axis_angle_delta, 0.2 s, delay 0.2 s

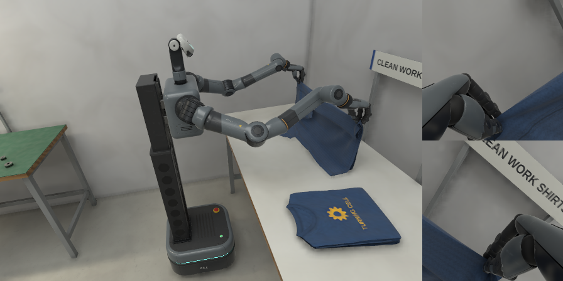R 824 -293 1089, 31 1 -95, 95 3 31, 0, tips 16 37 125, 24 52 125, 6 53 125, -13 48 121. L 813 307 1091, 32 1 -95, -95 -1 -32, 0, tips 16 -36 124, 24 -52 125, 6 -53 126, -13 -48 121. Base. Camera 94 -1243 1655, 5 86 -51, 99 -12 -11

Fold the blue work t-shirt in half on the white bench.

right position: -1.2 0.0 -1.3; rotation: 0.03 -1.00 0.07 0.7; gripper: 0.1; thumb: 0.3 2.5 -0.9; index: -0.1 -1.3 -0.5; middle: 0.0 -0.7 -0.3; ring: 0.0 0.1 0.0
left position: -1.3 0.0 -1.2; rotation: 0.52 -0.85 0.01 0.8; gripper: 0.0; thumb: 0.3 -2.2 -0.8; index: -0.1 1.2 -0.5; middle: 0.0 0.8 -0.4; ring: 0.0 0.0 0.0
base: 0.0 0.0 0.0
